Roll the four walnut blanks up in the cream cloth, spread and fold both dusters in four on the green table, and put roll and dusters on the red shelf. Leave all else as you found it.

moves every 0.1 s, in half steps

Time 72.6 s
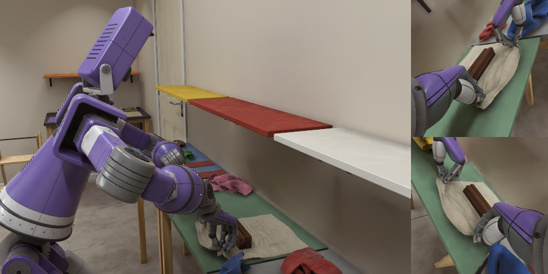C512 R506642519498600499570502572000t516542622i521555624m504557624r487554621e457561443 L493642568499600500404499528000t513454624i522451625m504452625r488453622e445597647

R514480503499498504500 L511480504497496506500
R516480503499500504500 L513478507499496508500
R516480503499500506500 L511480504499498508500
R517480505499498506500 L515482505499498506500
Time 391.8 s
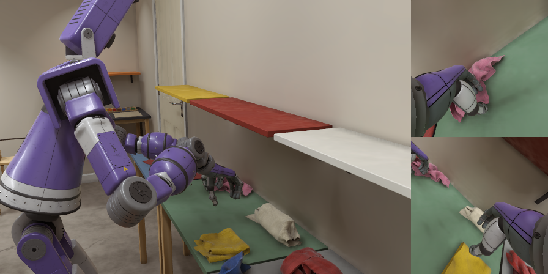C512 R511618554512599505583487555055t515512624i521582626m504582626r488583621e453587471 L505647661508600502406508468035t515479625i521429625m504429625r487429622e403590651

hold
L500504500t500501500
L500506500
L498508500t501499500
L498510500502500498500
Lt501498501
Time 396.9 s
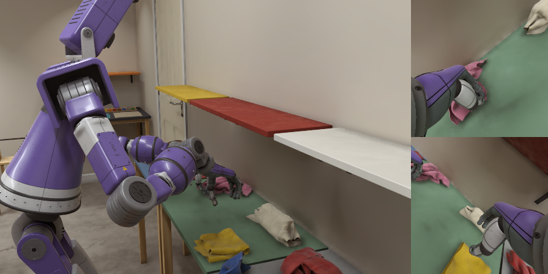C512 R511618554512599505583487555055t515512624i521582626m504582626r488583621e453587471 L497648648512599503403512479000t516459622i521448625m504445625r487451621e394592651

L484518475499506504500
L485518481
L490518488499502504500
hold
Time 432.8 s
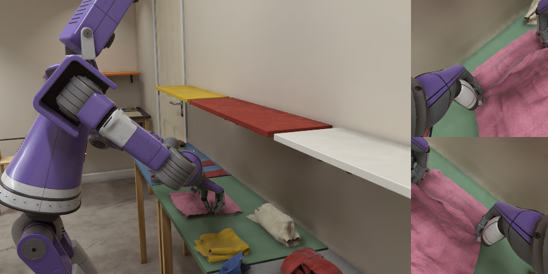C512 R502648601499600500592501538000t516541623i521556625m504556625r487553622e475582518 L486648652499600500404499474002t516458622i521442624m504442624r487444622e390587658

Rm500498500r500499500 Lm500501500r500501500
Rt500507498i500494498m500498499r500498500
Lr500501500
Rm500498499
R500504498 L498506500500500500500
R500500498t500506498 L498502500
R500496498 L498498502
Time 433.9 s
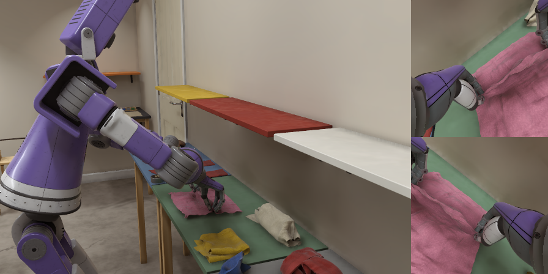C512 R502645601499600500592501538000t516541623i521556625m504556624r487551622e477581517 L486645652499600500404499474000t516458622i521443624m504442624r487445622e389586658

R500482500 L500480500500500498500
R500480500 L500480500
R500478500 L500478500
R502478500 L500476500
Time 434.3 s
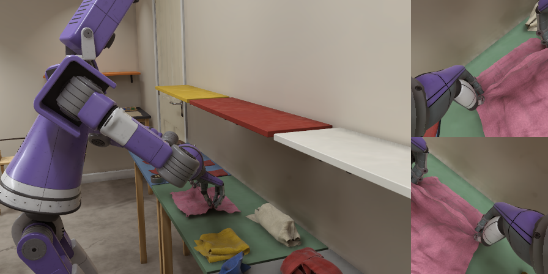C512 R502641601500600500592500538000t516541623i521556625m504556624r487551622e478580516 L486641652500600500404500474000t516458622i521443624m504442624r487445622e389585660

R500476500500500498500 L500476500500500498500
R500482500 L500482500t500498500
R500486500 L498488500
L500494500
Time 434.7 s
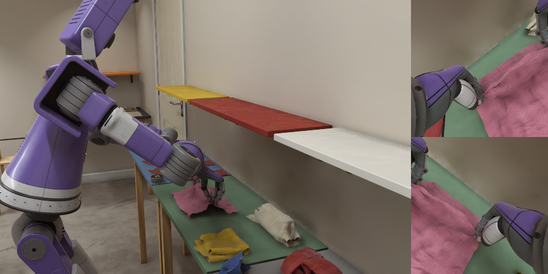C512 R502637601501600501592499538000t516541623i521556625m504556624r487551622e479578516 L486637652501600500404501474000t516458622i521443624m504442624r487445622e388584661

L500498500m500501500r500501500
Li500503499
hold
Lt500497499m500501500
R500500500 L500500500
R500492500 L500492500
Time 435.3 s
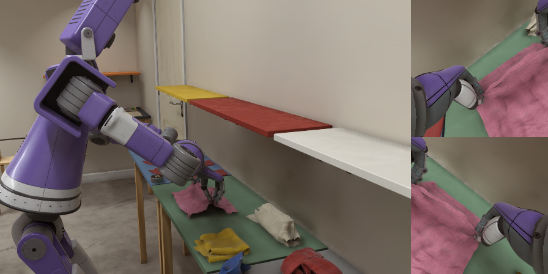C512 R502637601501600500592499538000t516541623i521556625m504556624r487551622e479578516 L486637652501600500404501474000t516458622i521443624m504443624r487446622e388584661

R502484500502500498500 L502484500500500498500
R504474501503500496500 L502474500501500496500i500504499
R504466501501500496500e513484498 L502468502503500496500
R504462501501500496500e514480499 L502462502503500496500r500501500
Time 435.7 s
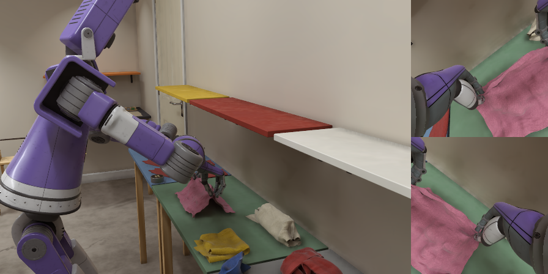C512 R503631601503600502592496538000t516541623i521556625m504556624r487551622e480576515 L486632652503600501404503474000t516458622i521443624m504443624r487446622e388582662

R504464501501500496500 L502462502501500496500
R504462501501500496500 L502462500501500496500m500501500
R504462501501500494500 L502462500501500494500e497484514
R504462501501500492500 L502462500501500492500
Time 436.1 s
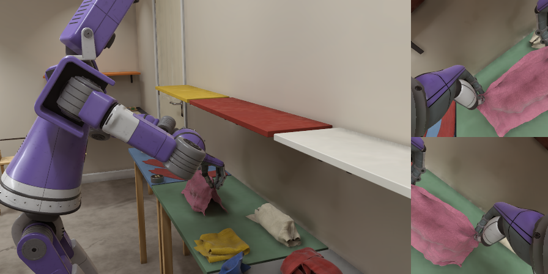C512 R504622601507600503592492538000t516541623i521556625m504556624r487551622e482574515 L487622652508600502404508474000t516458622i521443624m504443624r487447622e387579664

R504462501503500493500 L502464502503500493500
R502462500504500491500 L502464502504500491500
R502464498502500490500 L502462500502500490500
R504470501501500492500 L500470500501500492500
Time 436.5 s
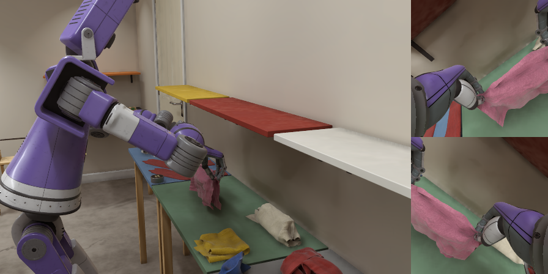C512 R505615601514599505591485538000t516541623i521556625m504555624r487551622e484572514 L488615652514599504405515474000t516458622i521443624m504443625r487447622e385577666

R502478500501500494500 L500478502503500494500
hold
R500498500
hold
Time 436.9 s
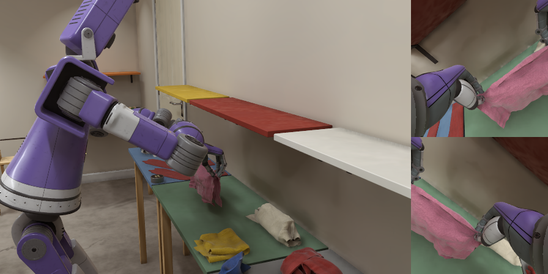C512 R505613602516599505591483538000t516541623i521556625m504555624r487551622e484571514 L488613653516599506405517474000t516458622i521443624m504443625r487447622e385576667

hold
R500500500
hold
hold
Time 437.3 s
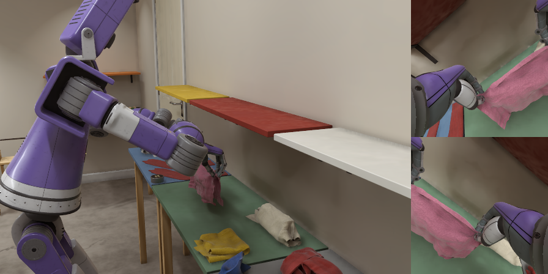C512 R505613602516599505591483538000t516541623i521556625m504555624r487551622e484571514 L488613653516599506405517474000t516458622i521443624m504443625r487447622e385576667

hold
hold
hold
hold
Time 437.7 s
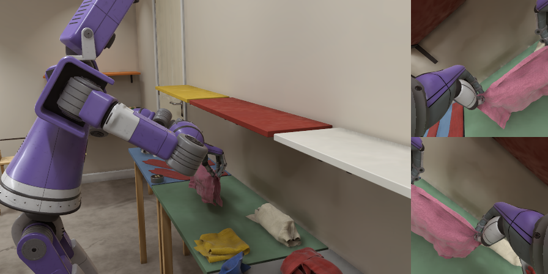C512 R505613602516599505591483538000t516541623i521556625m504555624r487551622e484571514 L488613653516599506405517474000t516458622i521443624m504443625r487447622e385577667

hold
hold
hold
hold
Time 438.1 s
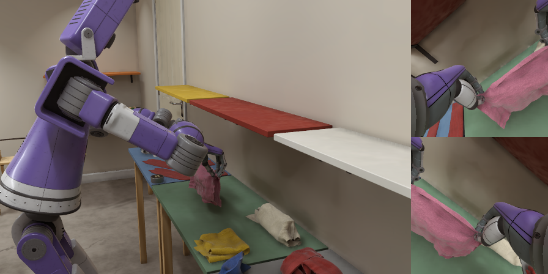C512 R505613602516599505591484538000t516541623i521556625m504555624r487551622e484571514 L488613653516599506405517474000t516458622i521443624m504443625r487447622e385577667

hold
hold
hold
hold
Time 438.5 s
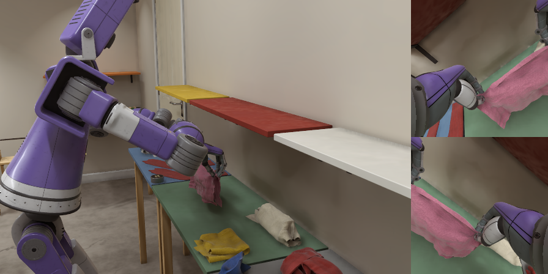C512 R505613602516599505591484538000t516541623i521556625m504555624r487551622e484571514 L488613653516599506405517474000t516458622i521443624m504443625r487447622e385577667

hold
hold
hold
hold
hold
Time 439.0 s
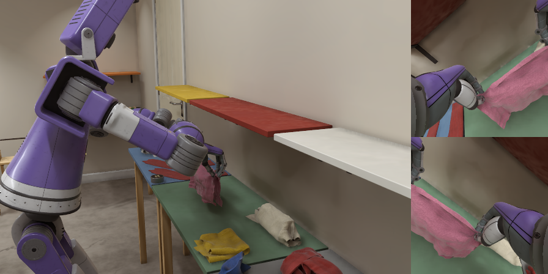C512 R505613602516599505591484538000t516541623i521556625m504555624r487551622e484571514 L488613653516599506405517474000t516458622i521443624m504443625r487447622e385577667

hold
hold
R502504500 L502504500
R504510501 L506510501
R506520501e498500500 L508518501
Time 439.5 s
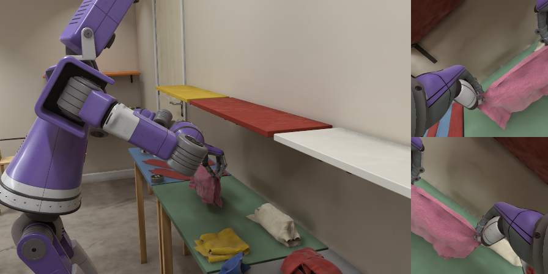C512 R505614602516599505591484538000t516541623i521556625m504555624r487551622e484571514 L488614653516599506405517474000t516458622i521443624m504443625r487447622e385577666

R506524503e498502500 L506524501
R502526502e496506499 L500528500
R496530499500500502500 L494530499500500502500
R489528496499500504500 L489528496497500504500
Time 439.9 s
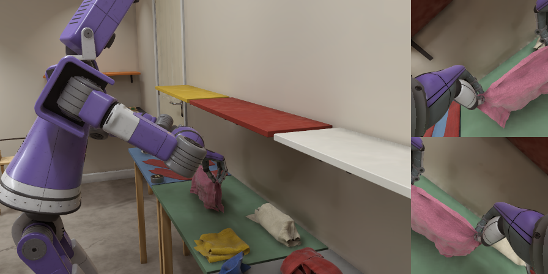C512 R506619602516599505591484538000t516541623i521556625m504555624r487551622e483572514 L489619653516599505405517474000t516458622i521443624m504443625r487447622e385579665

R483530493499500506500 L483530495497500506500
R479530492 L479530494
R477528494499500504500 L477528494499500504500
R473528493499500504500 L473528491499500504500
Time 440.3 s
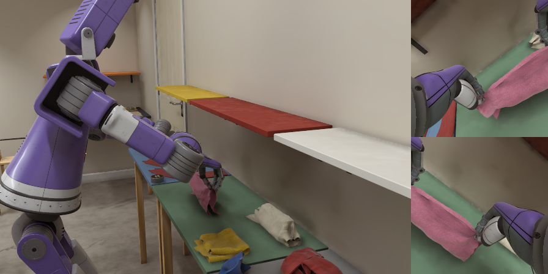C512 R502625601512599504592487538000t516541623i521556625m504555624r487551622e481576513 L484626652512599504404513474000t516458622i521444624m504443625r487447622e382580664

R471528490499500506500 L471528490499500506500
R471528490 L471528490
R473528491497500504500 L473528491499500504500
R471528490497500504500e493508497 L471528490499500506500
